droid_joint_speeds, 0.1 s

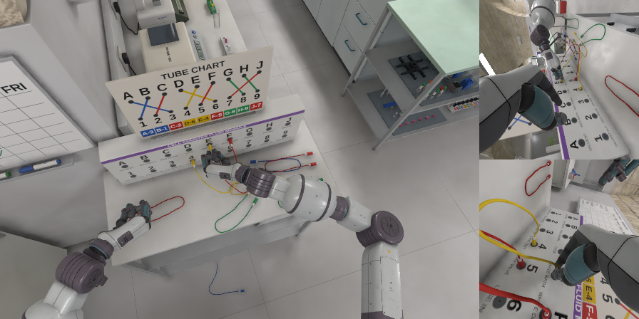R joints 111 37 -68 100 47 -34 -41, 934 4 1039, 94 4 -34, -2 100 5, 0, tips 22 47 153, 25 68 155, 9 53 89. L joints 144 75 -95 114 103 -31 -72, 779 291 1113, 86 -3 -51, 0 100 -6, 8, tips 21 -38 153, 23 -78 155, 9 -54 93. Torso joints 304. Base. Camera 428 47 2002, 42 -13 -90, -29 -96 0

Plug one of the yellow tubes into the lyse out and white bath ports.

[0.02, -0.01, -0.02, -0.06, 0.06, 0.04, -0.06, 1.00, 0.000, 0.000, 0.000, 0.000, 0.000, 0.000, 0.000, -0.003, -0.010, 0.00, 0.00, 0.00, 0.00, 0.00, 0.00, 0.00, 0.93, 0.000, 0.000, 0.000, 0.000, 0.000, 0.000, 0.000, 0.000, 0.000, 0.000, 0.000, 0.000, 0.00]
